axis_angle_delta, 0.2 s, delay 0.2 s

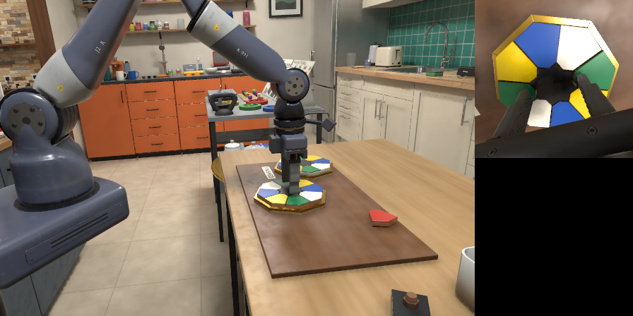R 356 -410 51, 0 0 -100, -82 -57 0, 60. Base. Camera -330 -664 348, 83 47 -30, 48 -88 -5

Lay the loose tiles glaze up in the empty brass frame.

position: -0.8 1.2 4.5; gripper: 7.0
